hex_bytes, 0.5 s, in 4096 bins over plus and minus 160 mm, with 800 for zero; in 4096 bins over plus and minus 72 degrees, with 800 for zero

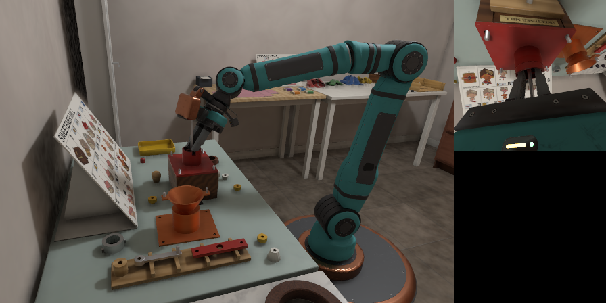R -89 360 873, -47 80 -38, 63 -1 -78, 20. Base. Camera 506, 2 39 92, 100 -4 0

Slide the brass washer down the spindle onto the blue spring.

7FF7FA683800800800D3C800800800
